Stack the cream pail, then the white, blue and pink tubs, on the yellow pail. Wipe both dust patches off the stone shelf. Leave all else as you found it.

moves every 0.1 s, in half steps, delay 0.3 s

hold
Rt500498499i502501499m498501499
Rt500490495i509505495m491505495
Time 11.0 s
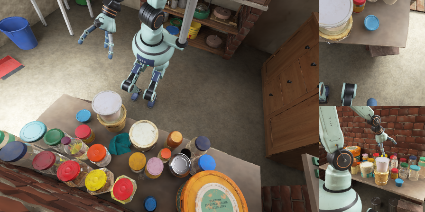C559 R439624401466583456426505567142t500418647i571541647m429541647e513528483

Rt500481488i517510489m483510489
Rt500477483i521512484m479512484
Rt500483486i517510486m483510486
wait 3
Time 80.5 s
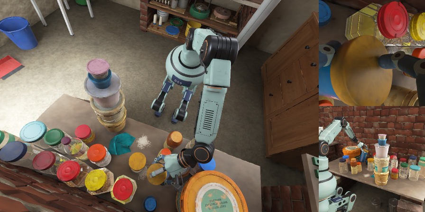C559 R516671267439574473431466564061t500449646i515510642m460526647e557574355

R579448548502480499500i493498498
R584458547502482499500
R588462546502484499500t499527495i494499498m527469487
R588468543502484499500
R592470541500484500500t499526495i495500499m526469487
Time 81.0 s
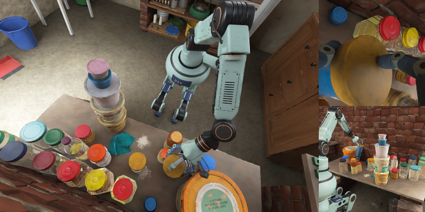C559 R535649276447575460418467548061t500449646i514510642m460525647e562551373

R595472538500484500500
R599476537502482499500t499526495i497500499
R597482534502482499500
R602486530502482499500t499526495i498501499m526468486
R602492525502480499500
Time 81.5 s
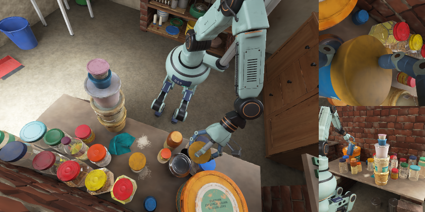C559 R558641286453574453413467535061t500449646i514510642m459525647e567543383

R604500521500480500500t499525495i499501500
R602510515500478500500
R603520509502476499500
R595534503500476497500
R590550496499476498500t499525495i500501501m526469486
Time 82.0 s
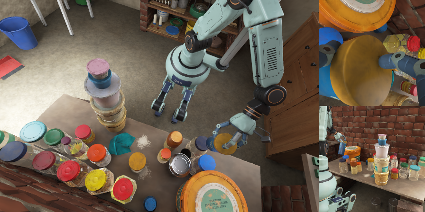C559 R585638294462574445408467519062t500449646i515511642m459525647e573540388

R583566489500476500500
R569576485502476499500
R553584480500476497500
R542592476499478498500
R529598472500480500500
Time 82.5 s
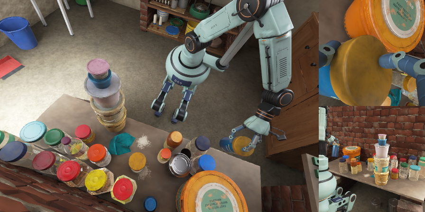C559 R611649293475574438406467498062t500449646i515511643m460525646e583546382

R521602471500482500500
R508598471499486498500
R502594473500488497500
R499578478502490499500
R495558484500492500500t499525495i500502501
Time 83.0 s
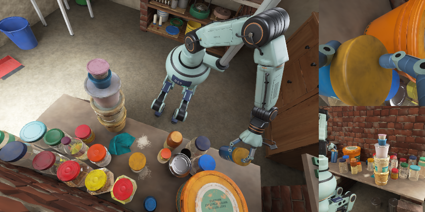C559 R623675287487575435408467480062t500449646i515511643m460525646e593561368

R494532492
R498510497
hold
hold
R497500502496500501500
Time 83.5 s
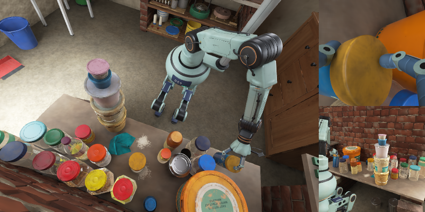C559 R623693281493575434410467472062t500449646i515512643m460525646e595574359

R496500505491500502500
R498500507490500503500
R500502507488500501500t499525495i500500501
R499502506488500501500
R499502506487500503500
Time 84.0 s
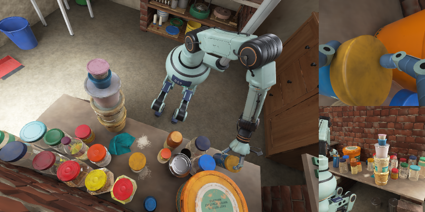C559 R623693282492571430410465474062t500449646i515512643m460525646e596575359

R499504506487502503500
R499504506487500503500
R498504504487500503500
R500504503488500501500
R500504503488500501500
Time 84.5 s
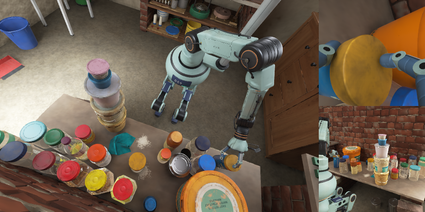C559 R623693283491562422411461479062t500449646i516512644m460525646e598577359

R500504503488500501500
R500506503488500501500
R500508503490500503500
R500512503494500502500
R500516503497500500500
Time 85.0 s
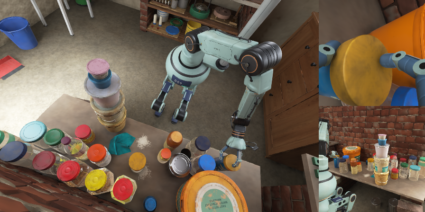C559 R623694284491554416411458483062t500449646i516512644m460525646e600581358

R500518500
R499516498
R500510500
hold
hold
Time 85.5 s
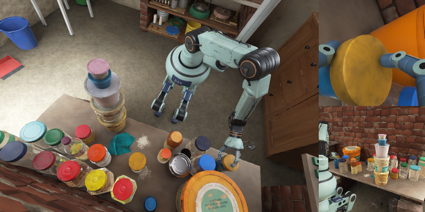C559 R623698284490550414411456485062t500449646i516512644m461525646e602586356

hold
Rt499513499m516485496
R499504498t500499500m500500501
Rt500498500i502501500m498501500
Rt500496500i504502500m496500500
Rt500491500i516509501m491502499
Rt500477500i543523501m478508499
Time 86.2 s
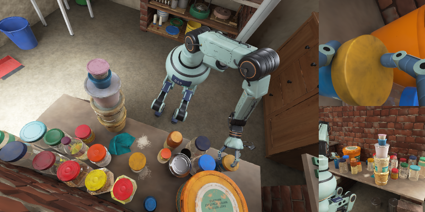C559 R623698284491550414411457485066t500447646i517512644m460528647e602586356

R501500502t500481501i528514502m490503501
R503490513t500494500i521510500m493503500
R502476526t500493500i514507500m492504500
R504464538t500498500i512506500m494503500
R507456545t500502500
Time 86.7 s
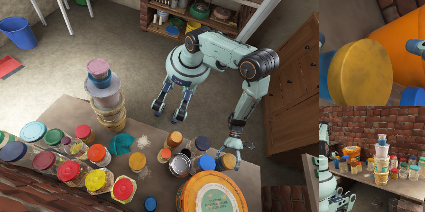C559 R623698285490550414411456485116t500426647i551530647m444533647e602585356

R504460538
R498464524503500500500
R488454507507500500500
R472438496513500500500
R450428491518500501500
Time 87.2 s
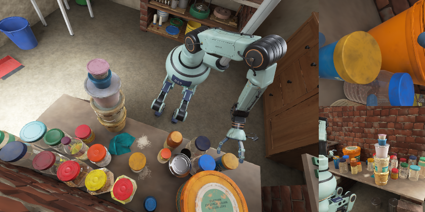C559 R623687295491551414411457484128t500428647i562536647m438536647e602574362

R430428488522502503500
R415438487522502506500
R404452490523502507500
R396466489522502506500
R395478488521502504500
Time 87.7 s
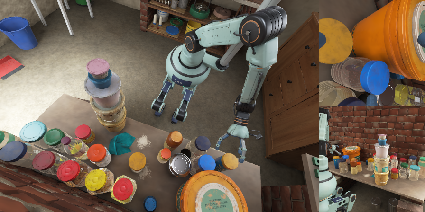C559 R608670293489564424412458477128t500428647i562536647m438536647e585555372

R393488486519502505500
R395492485515500503500
R391494486514498502500
R392492487512496499500
R391492490509490495500
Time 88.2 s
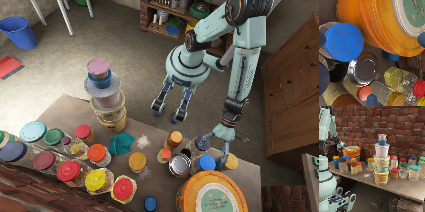C559 R579665290485576437414459470128t500428647i562536647m438536647e569547378

R391492493507486492500
R392498497505484491500
R387506501504480489500
R391516503503480490500
R395524505498482491500
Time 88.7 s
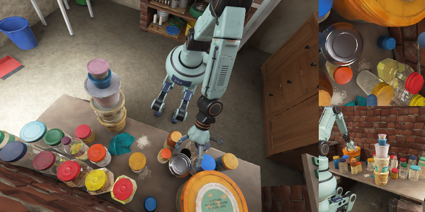C559 R549664288496582443416466458128t500428647i562536647m438536647e555546380

R394530506494486492500
R395536505492488493500
R396542506492492496500
R402544507492496499500
R406548509490498500500
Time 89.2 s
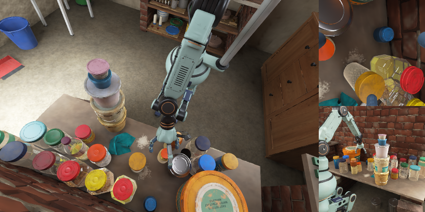C559 R523669289510581442421472446128t500428647i562536647m438536647e543552377

R409550509488498501500
R429542509490500503500
R452534507
R474520502497502502500
hold
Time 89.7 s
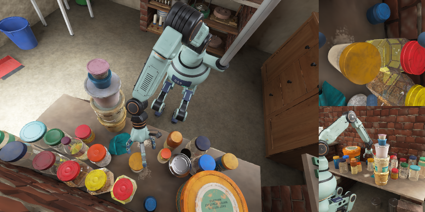C559 R496683291514575436423468445128t500428647i562536647m438536647e523568372

hold
hold
R504518489
R507538477
R508544471
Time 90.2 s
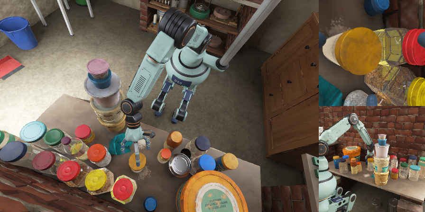C559 R493686291513574434423466446128t500428647i562536647m438536647e521570372

R505540474
R505538476
R504532479
R504528482
R503522488
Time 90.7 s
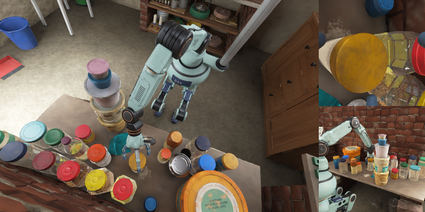C559 R494696285513575435423466446128t500428647i562536647m438536647e519580366

R501512492
hold
hold
hold
R500502500t500511500i490495500m509495500
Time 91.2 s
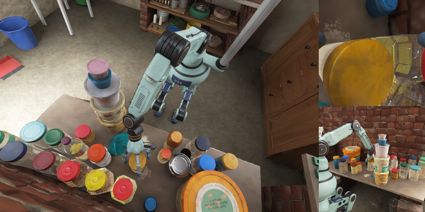C559 R495701282513575435423466446128t500428647i562536647m438536647e519585364

hold
R502502499t500509500i491495500m509495500
R500502497t500505500i491494500m509495500
Rt500504500i491494500m509495500
R500502500t500505500i491494500m509495500
R502502499t500507500i490495500m498501500
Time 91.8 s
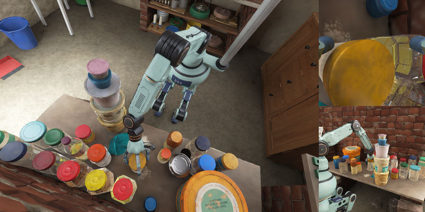C559 R495701281513574435423466446105t500439647i552530647m448530647e519585364

R500502497t500495500i490495500
R500502497i490494500
Rt500505500i495497499m508495500
R500504500t500522499i483490495m524486497
R499504498t500507500i497499500m499500500
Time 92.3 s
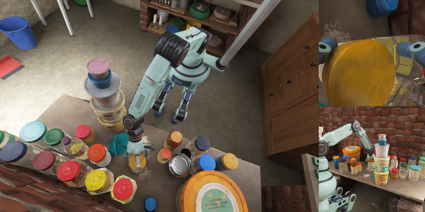C559 R495702281513575435423466446091t500441647i538522647m450529647e519586363

R500502497t500506499i492496498m507494499
R502502499502500499500t500517498i480488493m521485496
Rt500528495i470481485m535477490
Rt500528495i470482485m535477490
R500502500500500500500
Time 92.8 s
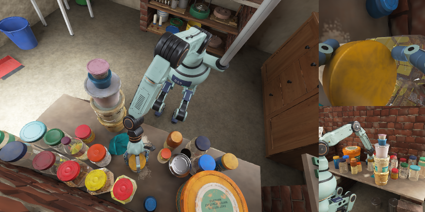C559 R495702281513574435423466446080t500446647i531519646m454528647e519586363

Rm533477491
hold
Rm532476491
R500490500
R500470503500502500500
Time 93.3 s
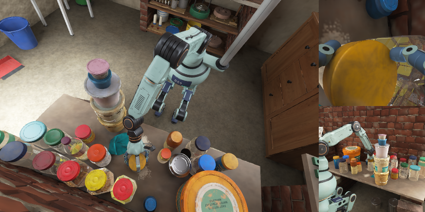C559 R495702281513574434422467447076t500448646i529517645m456528646e519586363

R495440509500506500500i475485487m532475490
R488416517501510502500
R480404523503514500500
R474400522502516499500
R469398522500516500500m531475491
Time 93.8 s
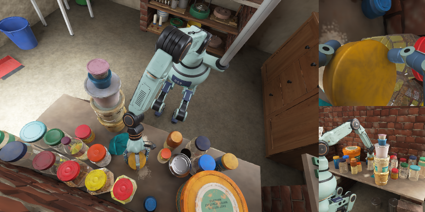C559 R494691283510574434420466450074t500448646i526516645m456528646e521577367

R463398521501514502500
R459404522503514500500
R453402521502514499500
R447404520500514500500
R442410519500512500500i476486488m531474491
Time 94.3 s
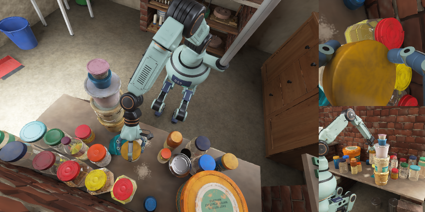C559 R486667288501575433414466461074t500448646i526516645m455527646e526562376

R439414519501512502500
R435418520501512502500
R427422523500512500500
R421426525500512500500
R415434527502512499500
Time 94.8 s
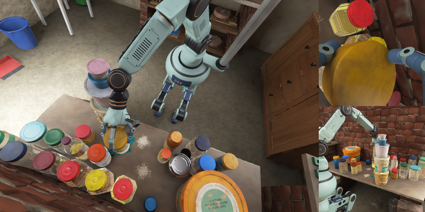C559 R468641294492574434410466473074t500448646i525517645m454527646e528551387

R415446530502510499500
R407456536501510502500
R408470541501510502500
R407486546500510500500i478486489
R407502553500510500500
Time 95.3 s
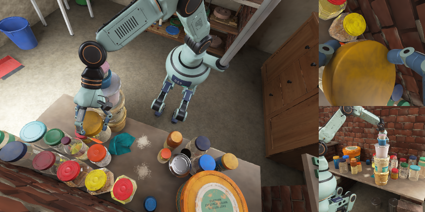C559 R447625300487575435408467481074t500448646i525517645m454527646e523552390

R414518556498510501500
R419530559500510503500
R426544564501512502500
R435552563500512500500t499527496i479486490
R440562563500512500500
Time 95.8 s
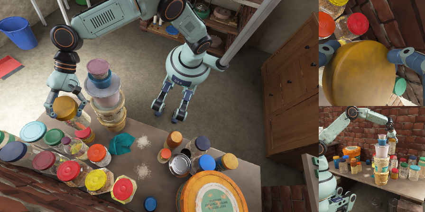C559 R422626314481574436406467490074t500448646i525517645m454527646e511559393

R446566561501514502500
R453570561501514502500
R458574560500514500500
R459580562502514499500t499527495i480486490
R465580557502514499500
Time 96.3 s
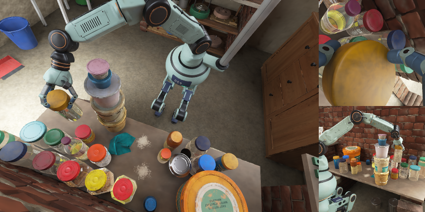C559 R405642331473574439406466500074t500447646i525516645m454527646e500568397

R468584557501516502500
R471584555501516502500
R471588555500516500500t499527495i481487490
R472590552500518500500
R475588547502518499500
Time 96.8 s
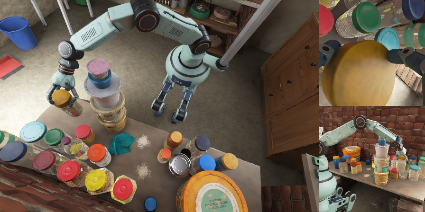C559 R393667349464574444407466514074t500447646i525516645m454527646e490579402

R477586543503516500500t499527495i482487491
R481576535501514502500
R487562525500512500500
R494534515500508500500
R499510506
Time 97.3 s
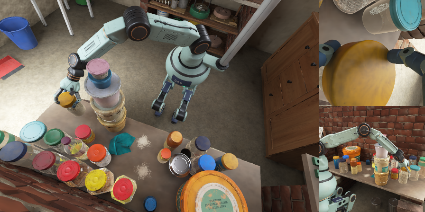C559 R386692361456574450410466528074t500447646i525516645m454527646e483593405

hold
Rt499527496i483487492
hold
R501498502
R501500502498500501500
R501502502498500504500
R501502502496500505500t499527495i484488492m531474490
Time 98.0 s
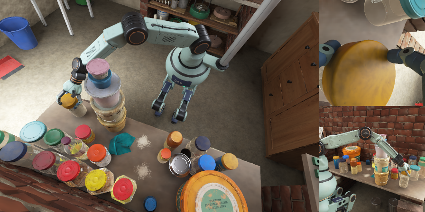C559 R385697363454574451411466531074t500447646i525516645m454527646e482597405

R503502500
R502502503497500502500
R501502502496500505500
R501504502496500505500
R503504500498500504500
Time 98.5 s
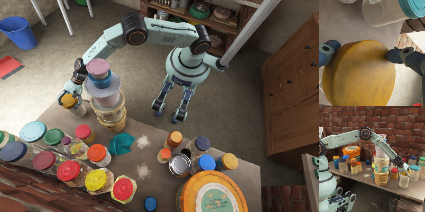C559 R385698363452572449412464532074t500447646i526516645m454527646e481597405

R501502502498500504500
R501502502495500504500
R501506502497500502500t499527495m530473490
R501510502498500501500
R502512499
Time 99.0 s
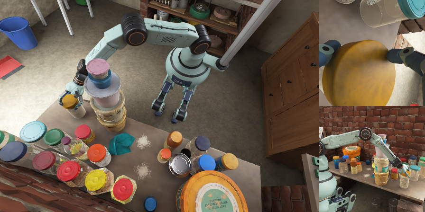C559 R385699363449568447414461533074t500447646i525516645m454527646e481598405

R502510499
hold
hold
R501496502
hold
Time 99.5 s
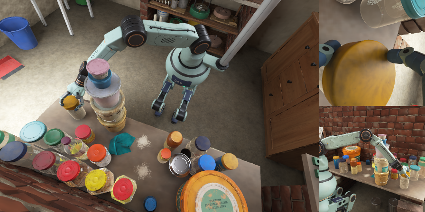C559 R386702363448566446414461534074t500447646i525516645m454527646e480601405

hold
R501496502
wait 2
Rt499527496i485489493m530472490
hold
R500498500t499518498i490492496m522484496
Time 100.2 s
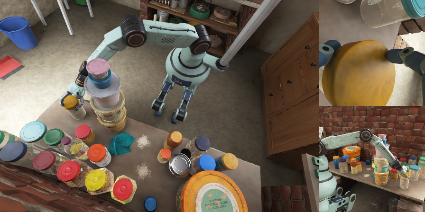C559 R386702363448566446414461534074t500447646i525516645m454526646e481600405

Rt500504500i498498499m505495500
Rt500499500i501501500m499501500
R501496502t500497500i503502500m497501500
Rt500495500i509505500m496503500
Rt500482500i529516501m485509500
Rt500476499i533518501m478513499
Rt500487500m486508499
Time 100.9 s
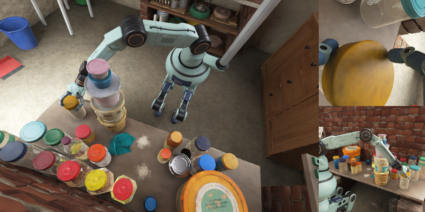C559 R386701363448566446414461534084t500443646i529518646m450529647e481600405

Rt500501500m499500499
R500504500m506497500
Rt500503500
hold
Ri501500500
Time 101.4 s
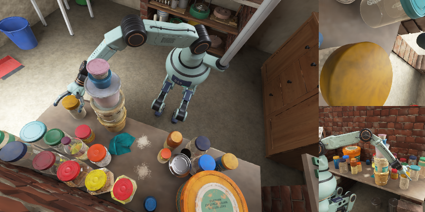C559 R386701363448566446414461534131t500426647i561536647m435538646e481600405

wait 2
R505492504
R510484510
R517474515
R519466518
R521460521
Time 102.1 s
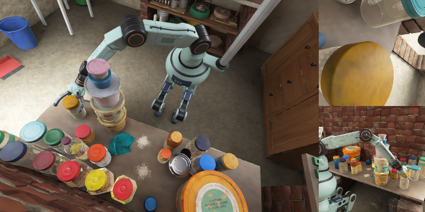C559 R386701364448567446414461534128t500428646i562536647m438536646e481599405

R523458523
R516470518500500500500
hold
hold
hold
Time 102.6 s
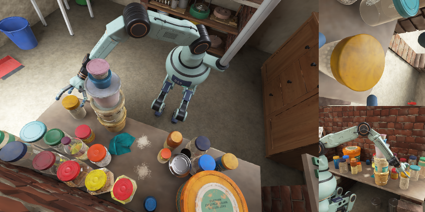C559 R392691369448566446415461534128t500428646i563536647m438536646e485586407

hold
hold
R500498500
hold
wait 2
R512492519504496502500t500509500i493496500m507495500
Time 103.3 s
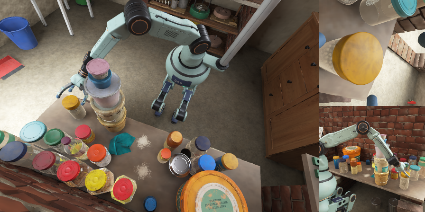C559 R392690370448566446414461534128t500428646i563536647m438536646e485586408

R528482539510492500500t500512500i490494500m511494500
R547474557517486499500t500511500i490494500m511494500
R560472568522482499500t500506500i490494500m511494500
R571468569524480499500t500504500i490494500m511494500
R577470564526480498500t500504500i490494500m511494500
